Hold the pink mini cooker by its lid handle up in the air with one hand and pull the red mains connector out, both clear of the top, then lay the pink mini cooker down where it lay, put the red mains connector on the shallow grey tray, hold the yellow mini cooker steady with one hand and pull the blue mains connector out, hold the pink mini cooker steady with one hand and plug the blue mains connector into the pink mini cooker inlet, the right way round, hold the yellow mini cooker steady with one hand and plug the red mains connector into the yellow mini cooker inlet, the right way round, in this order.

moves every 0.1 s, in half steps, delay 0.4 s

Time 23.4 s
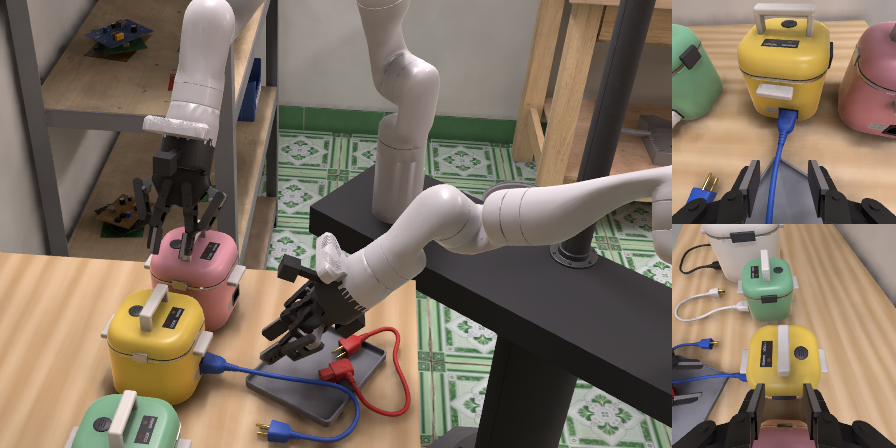C536 R453695502487578438402500520036e511588594 L488723485428569496499505600045e606634449

R498502487497498500500 L477500499502512499500
R498500487497500500500 L476502497503512500500e494546475
R498500487497500500500 L476502497504512499500e495562469
R498500490 L483502497503508498500e494550477
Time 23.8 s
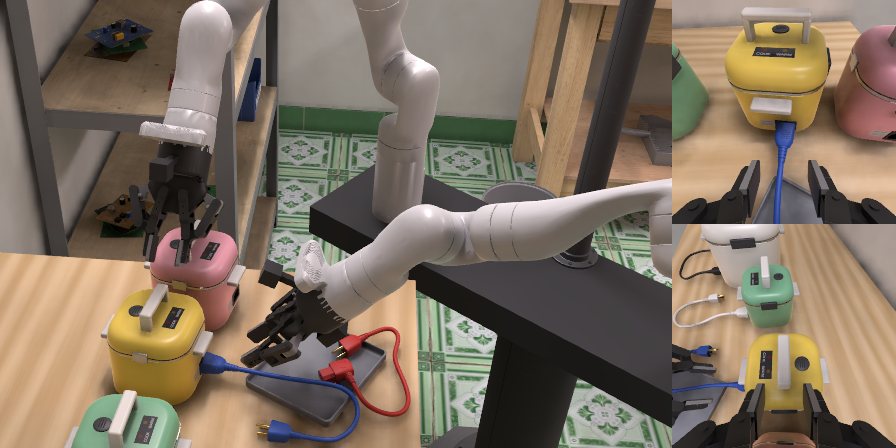C536 R452696498487576437402500520036e509589592 L483724484428569505509502600045e605638447

R497502495498500501500
R499500498 L498500501501502502500
hold
hold
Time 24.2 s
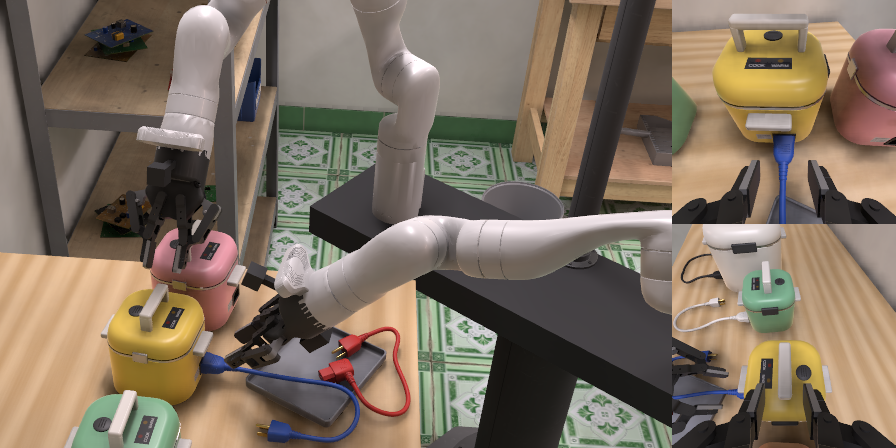C536 R452696495488575435402501519036e507589591 L478724484429570512518500598045e603647443

R502502499 L500504503
R500512493 L492514503499500498500
R499526484 L483524504
R497540478 L476532504
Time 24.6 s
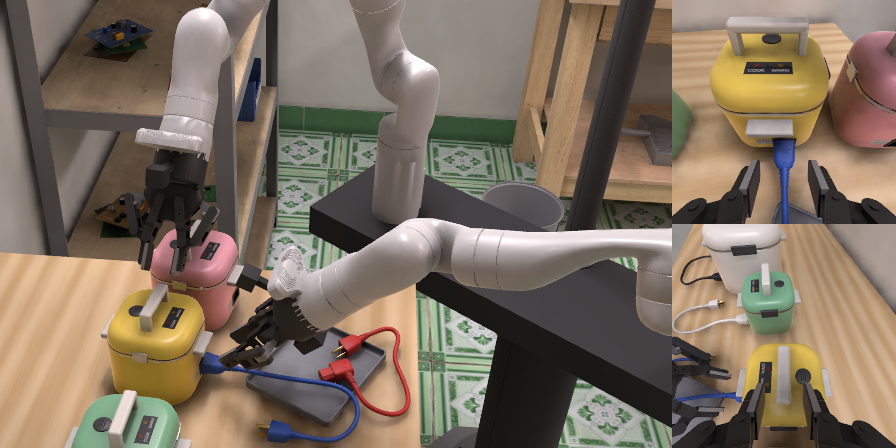C536 R451696494487574434402500519036e506590591 L477724484429569514520500598045e603651441

R497540478e476518473 L473534504498498501500
R495536486e481516477 L477528506
R498524490500500500500e484512487 L483516504
R499512496e491506497 L490506500
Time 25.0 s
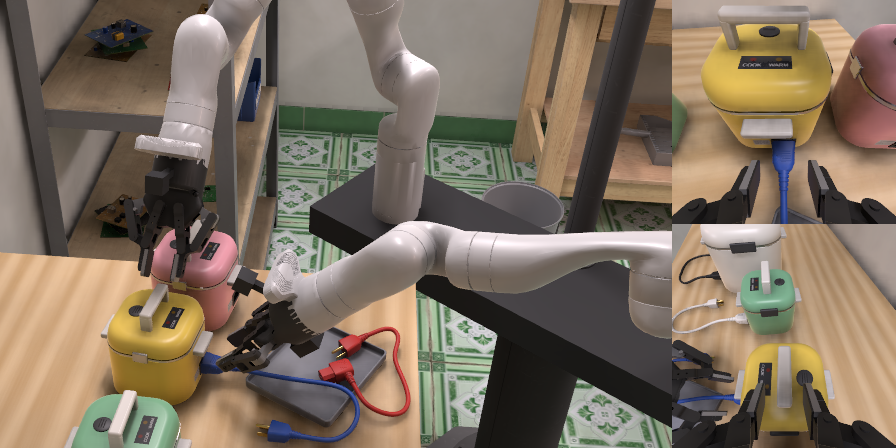C536 R451699493488575435402500519036e504591589 L475727484430570514520500598045e601653442

Re497502500
hold
R500500500500500500464 L499498498500500500460
R500500500 L500500500500500500460
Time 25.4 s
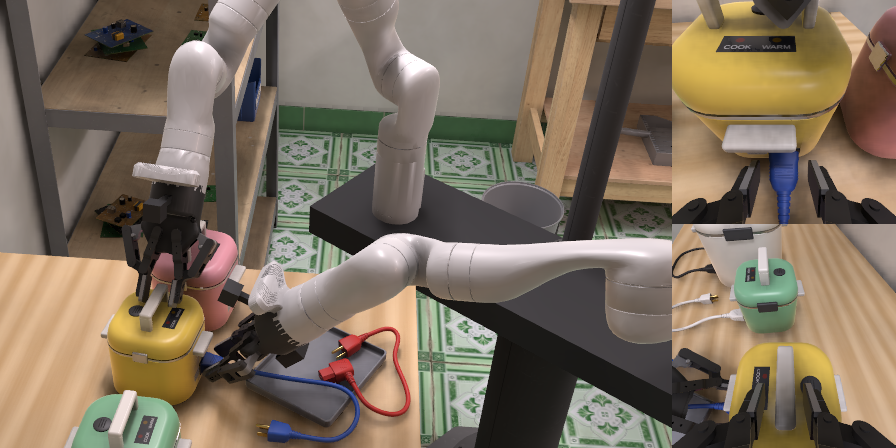C536 R451707489488575435402500519036e500594585 L470733485430570513519501598045e597657445

L500500500500500500460
hold
hold
hold
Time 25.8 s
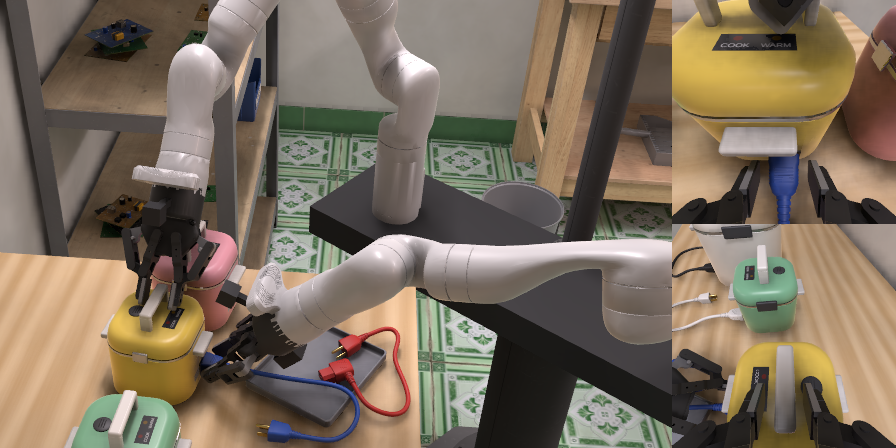C536 R451707489488575435402500519036e499595585 L470733485430570513519500598045e596658445

L500500500500500500461
hold
hold
hold
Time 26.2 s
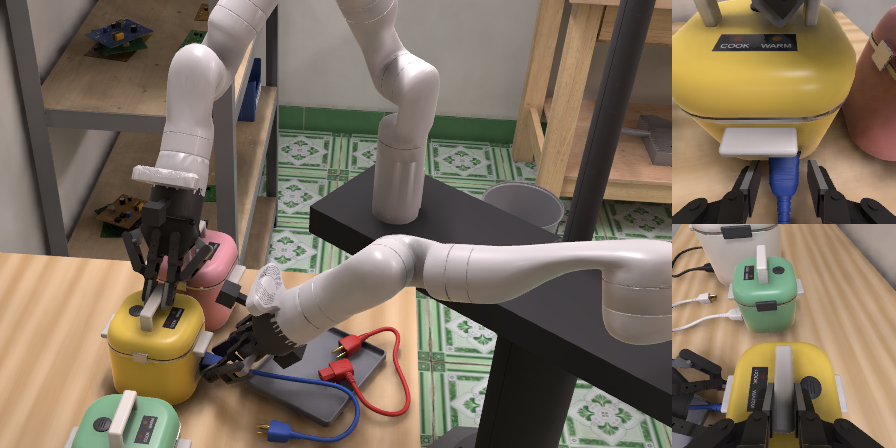C536 R450707489488575435402500519016e499595585 L470734485430570513519500598039e596658445

hold
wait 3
R497518500501500502500
R493534500501500504500 L502500499
R487536502503500508500 L506500498
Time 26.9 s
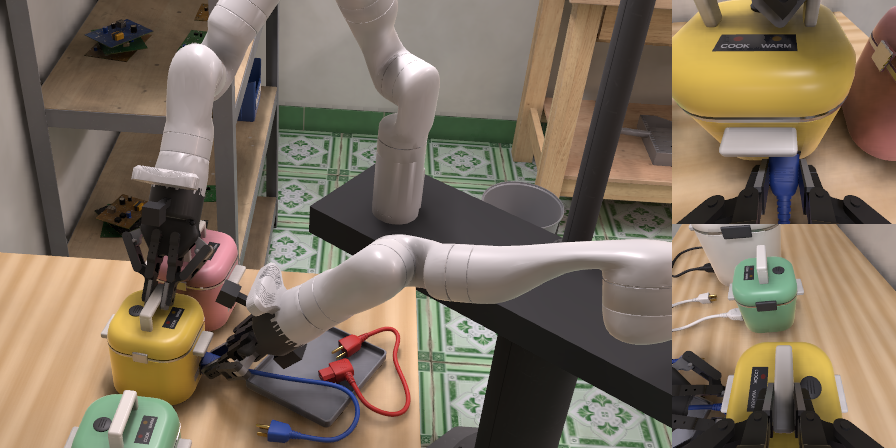C536 R450707489488575435402500519015e499595585 L470734485430570513519500598026e596658445

R478536503505500511500 L512500496
R476536504 L521500495
L530500494
L536500492
R478534503 L538500491
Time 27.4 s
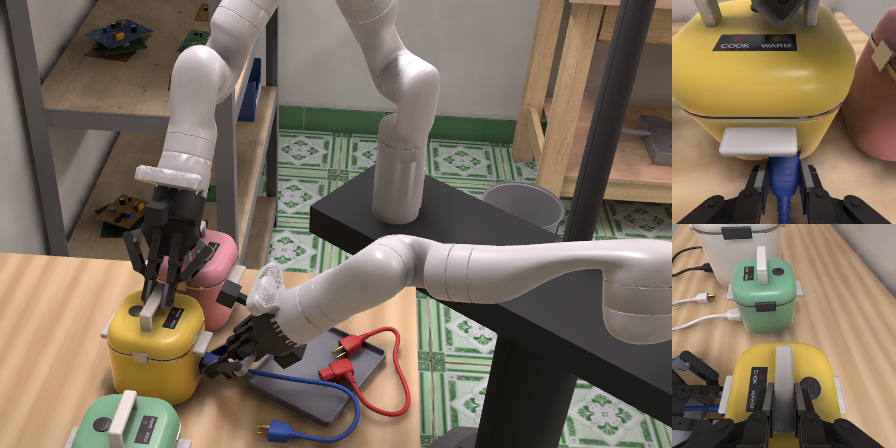C536 R450707489485574434402497519015e498595586 L470734485429570513519500598026e596658445

R484526501506502501500 L529500492
R493518500503504498500 L521500495
R498510501501504494500 L519502496
R503504500503502493500 L517500496
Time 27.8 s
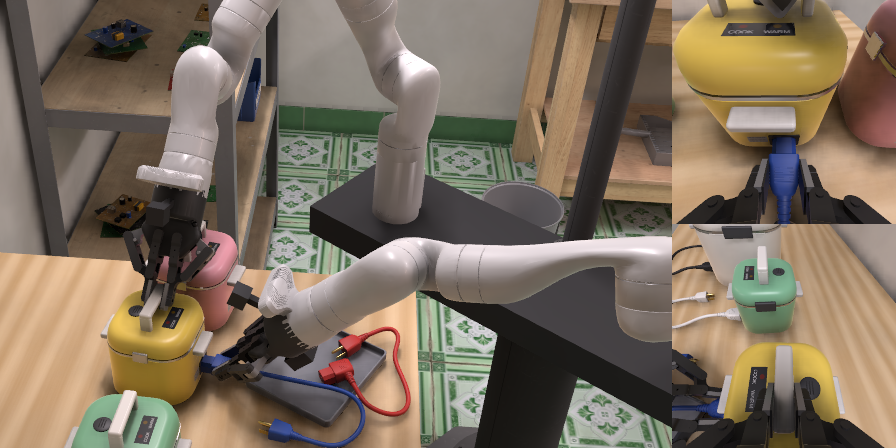C536 R450707489485574434402496518015e498595586 L475734484429570513519501598026e599655444

R504504499 L509500496
hold
R503504500500500497500
hold
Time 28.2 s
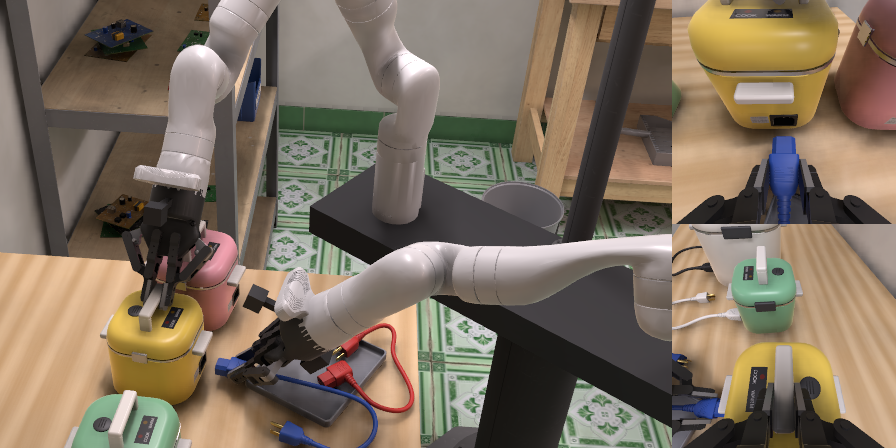C536 R450707489486574434402498519015e498595586 L480734483430570513519501598026e603652441

hold
R503502500500500497520 L500480500
L502456499500502500500
L500426497500504500500
R502500499 L502414496500506497500
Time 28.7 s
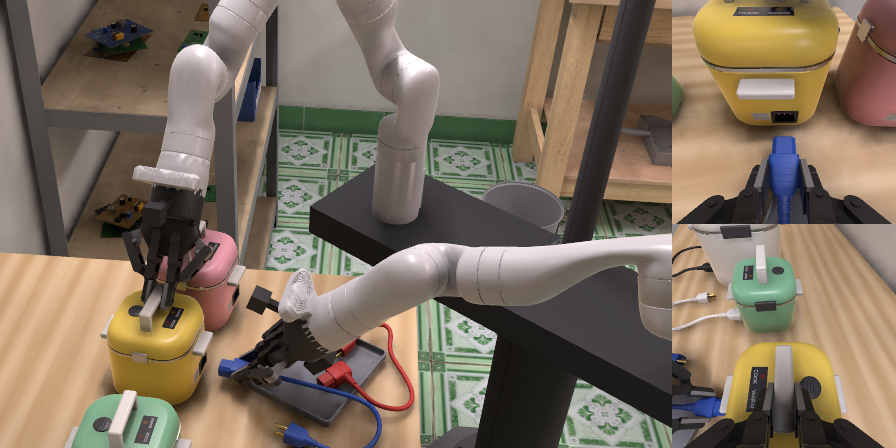C536 R450707489487574435402499519015e499595585 L480734483430570513519500598026e604651441

R500488500 L503402500500506497500
R497472500 L504400509500506497500
R498452501 L510408535500506500500
R501446509 L514422559500506500500
